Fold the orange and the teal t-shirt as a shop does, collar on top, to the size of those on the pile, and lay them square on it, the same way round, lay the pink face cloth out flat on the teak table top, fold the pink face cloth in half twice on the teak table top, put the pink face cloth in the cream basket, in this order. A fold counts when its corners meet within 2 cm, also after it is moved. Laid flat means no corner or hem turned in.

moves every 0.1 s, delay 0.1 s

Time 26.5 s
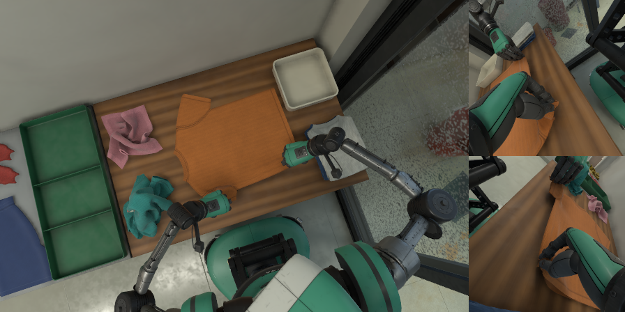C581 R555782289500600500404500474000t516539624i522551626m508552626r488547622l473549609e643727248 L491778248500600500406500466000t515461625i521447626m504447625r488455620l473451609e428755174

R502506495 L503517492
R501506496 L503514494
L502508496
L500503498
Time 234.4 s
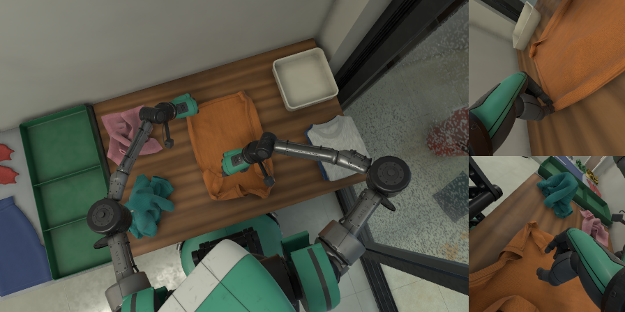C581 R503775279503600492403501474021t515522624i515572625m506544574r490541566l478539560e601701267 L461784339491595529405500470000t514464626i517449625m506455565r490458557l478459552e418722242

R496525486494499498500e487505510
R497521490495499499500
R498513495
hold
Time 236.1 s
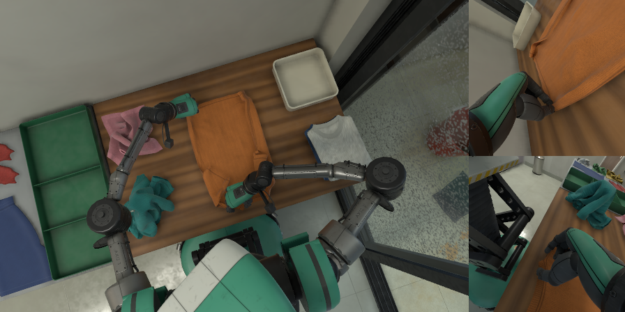C581 R507784248509595470405500470021t515522624i515572625m506544574r490541566l478539560e602707267 L461784339491595529405500470000t514464626i517449625m506455565r490458557l478459552e417722242

R501485495500500500500
R501478497
R501474498502500500500
R500475498
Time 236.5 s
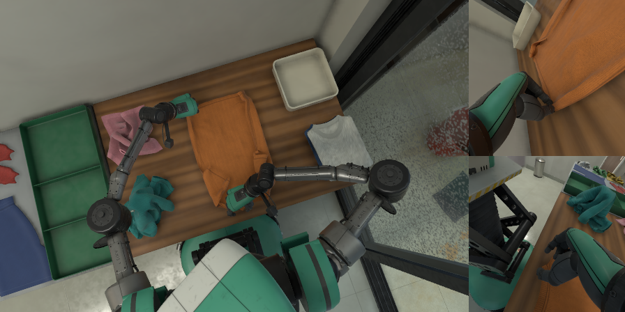C581 R508779246510595469405500470021t515522624i515572625m506544574r490541566l478539560e604706265 L461784339491595529405500470000t514464626i517449625m506455565r490458557l478459552e418722242

R500479499
R500488500500500501500
hold
hold
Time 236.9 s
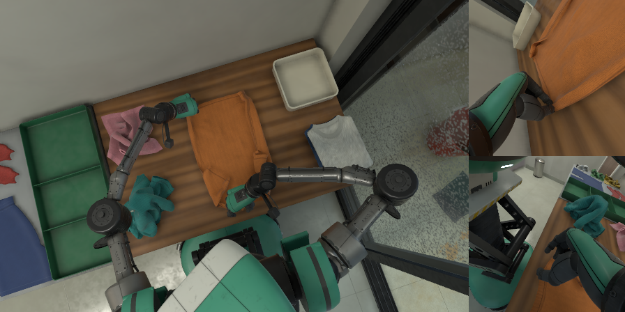C581 R508771245509595470405500470021t515522624i515572625m506544574r490541566l478539560e606704262 L461784339491595529405500470000t514464626i517449625m506455565r490458557l478459552e418722242

hold
R497500508502504499500t500504500i500495500
R494499516504508499500i500495499
R491499523505512498500t500501500i500498500e497492503
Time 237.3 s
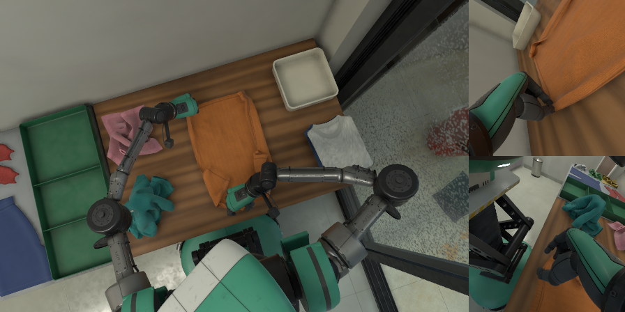C581 R507771247509595471404501473018t515524624i515570626m506544574r490541566l478539560e606704262 L461784339491595529405500470000t514464626i517449625m506455565r490458557l478459552e418722242

R490499526506514498500t500501500i500498500
R489500528508516498500t501506499i501493499m500500499r500500499l501500499
R488500528508518498500t500501500i500499500m499500500r500499500l501500500
R488502527508519498500t500506499i500494499m500500499r500500499l500500499
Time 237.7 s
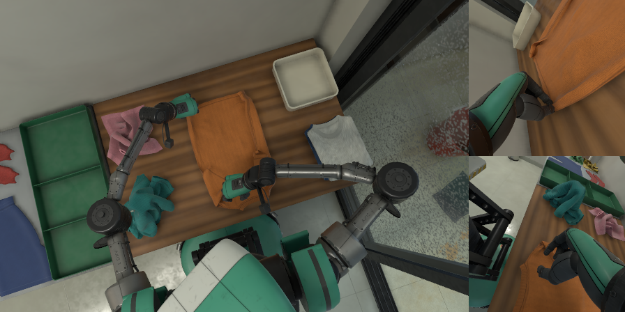C581 R503771258506597478400505493011t515528624i516564625m506544574r490541565l479539559e605701263 L461784339491595529405500470000t514464626i517449625m506455565r490458557l478459552e417722242

R488504526508518498500t499498501i499503501m500500501r500500501l500500501
R488511522508517499500t500498501
R488517518507515500500e487498511
R490519513506512501500t500499500
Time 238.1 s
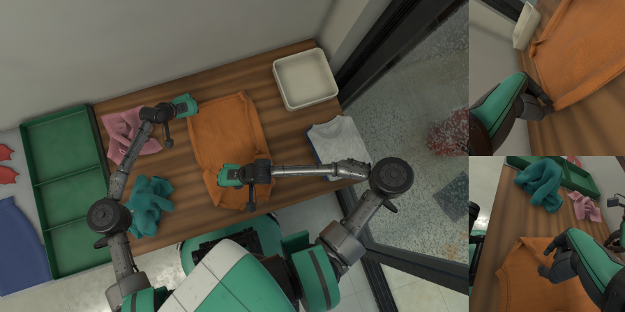C581 R498774268504599487402506518013t515527624i515567626m506544574r490540566l479539560e602700266 L461784339491595529405500470000t514464626i517449625m506455565r490458557l478459552e417722242

R492516510505510500500
R495510505 L500499500
hold
hold
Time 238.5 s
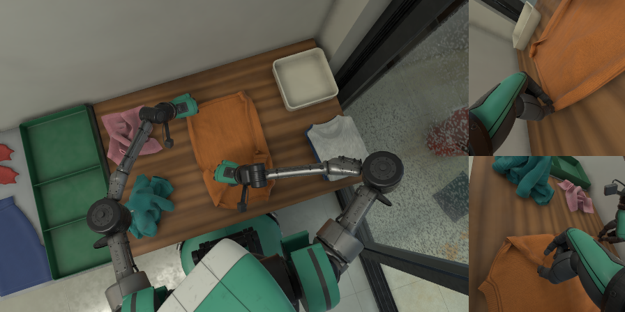C581 R495780272503600491404505529014t515526624i515567626m506544574r490540566l479539560e597701270 L461784339491595529405500470000t514464626i517449625m506455565r490458557l478459552e417722242

hold
hold
R501506500501501503500
R502511500502501506500
R503515499502501507500
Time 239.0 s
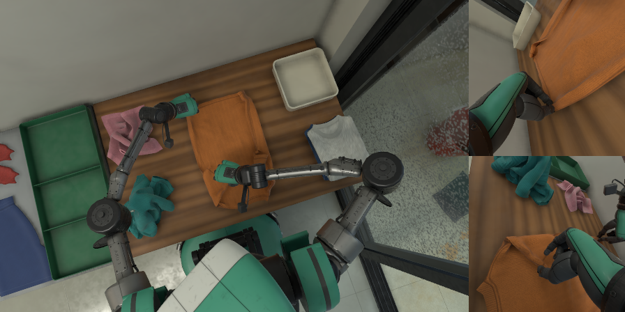C581 R496781272500600492405503530014t515526624i515567626m506544574r490540566l479539560e598702270 L461784339491595529405500470000t514464626i517449625m506455565r490458557l478459552e417722242

R502513499502500507500
R501509499
R501503500501500502500
hold
